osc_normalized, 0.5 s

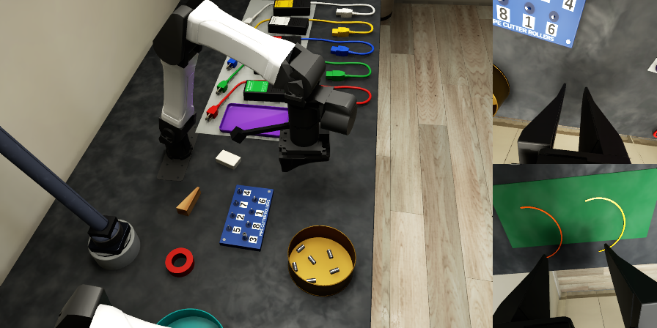R 395 -297 119, 0 1 -100, -6 100 1, 75. L 350 198 98, 4 5 -100, -4 100 5, 24. Camera 422 -390 788, -17 63 -75, 98 16 -9

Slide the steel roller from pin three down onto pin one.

[0.000, -0.001, 0.000, 0.000, 0.000, 0.000, -1.00, -0.300, -0.611, -0.082, -0.007, -0.090, 0.166, 0.35]
